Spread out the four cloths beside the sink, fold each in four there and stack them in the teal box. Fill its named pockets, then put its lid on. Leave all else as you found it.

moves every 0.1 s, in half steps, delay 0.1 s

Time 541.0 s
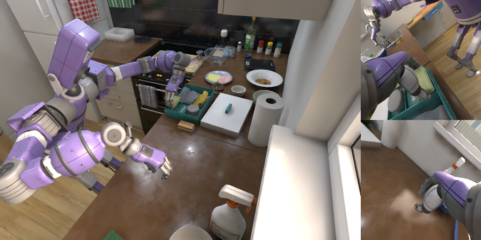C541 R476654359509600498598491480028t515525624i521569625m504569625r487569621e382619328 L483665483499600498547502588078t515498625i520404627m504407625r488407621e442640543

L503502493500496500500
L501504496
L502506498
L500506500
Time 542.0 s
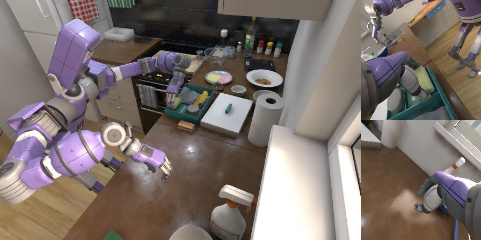C541 R476654359509600498598491480028t515525624i521569625m504569625r487569621e382619328 L484667481499600498545502589078t515498625i520404627m504407625r488407621e442641543

L500504500e497494505
L500506500
L500506500
L498506500
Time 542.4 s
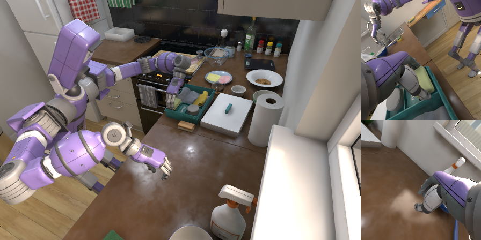C541 R476654359509600498598491480028t515525624i521569625m504569625r487569621e382619328 L484668481499600498545502589078t515498625i520404627m504407625r488407621e442641543

L500504502
L500502500
hold
L500500500
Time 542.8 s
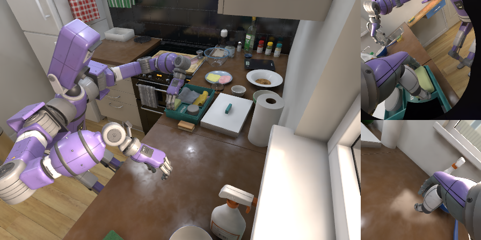C541 R476654359509600498598491480028t515525624i521569625m504569625r487569621e382619328 L484669482499600498545502589078t515498625i520404627m504407625r488407621e442641544

hold
Lt498484500i501501501r500505501
Lt499488501m501507500r500503500
Lt500496500i500501500m500502500r500501500
Lt500501500i499501500m500499500r500499500
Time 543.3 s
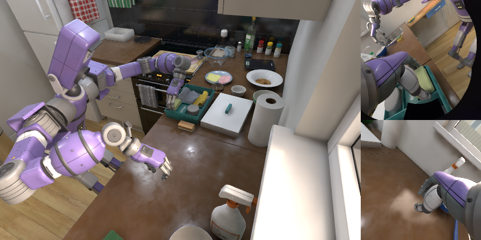C541 R476654359509600498598491480028t515525624i521569625m504569625r487569621e382619328 L484669482499600498545502589079t515499625i521402627m504407625r487407622e442641544

Li499500500m500498500r500498500
Lt500500501i500498500m500497500r500497500
hold
hold
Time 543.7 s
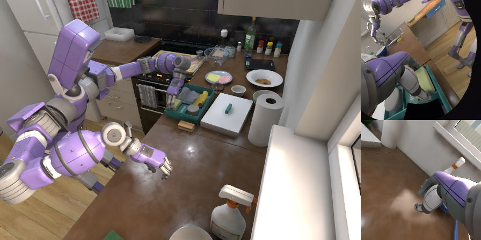C541 R476654359509600498598491480028t515525624i521569625m504569625r487569621e382619328 L484669482499600498545502589082t515502625i520403627m504405625r487405622e442641544

hold
hold
L500492500t500505499i500493498m500494500r500494500
L500484500500498500500t500507499i500490497
L500474500500496500500i500492498r500495500
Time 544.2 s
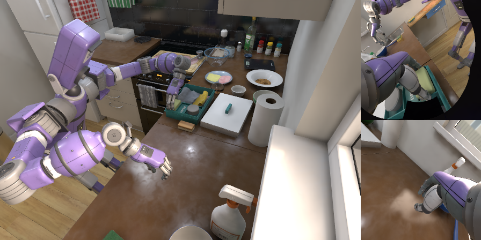C541 R476654359509600498598491480028t515525624i521569625m504569625r487569621e382619328 L484668482499600498545502589085t515503625i521402627m504403625r487403622e442641543

L500468500502494500500t500502500i500498500
L500470498502492500500i500502501
L499478496500490500500i500504501
L503488493500486500500
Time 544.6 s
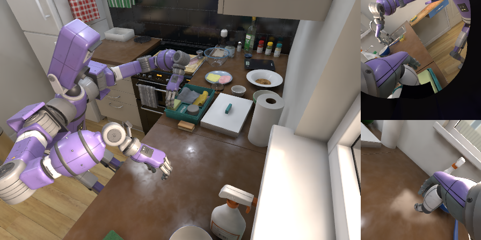C541 R476654359509600498598491480028t515525624i521569625m504569625r487569621e382619328 L484662481500600499541501591096t515508624i521396625m504398625r487398622e442639543

L506494487500480500500i500501500
L509496478500476500500
L510496474500472498500
L512498468500468498500
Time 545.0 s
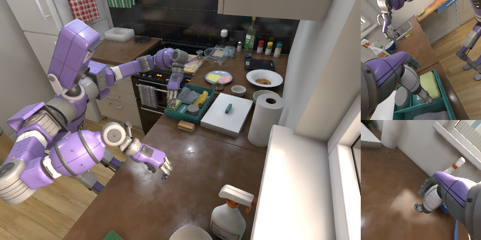C541 R476654359509600498598491480028t515525624i521569625m504569625r487569621e382619328 L485660479500600499528501596094t515508624i521399625m504398625r487398622e442638544

L515498465500466498500
L517498461498466500500
L516498459498464500500
L517500461500464498500e503492495
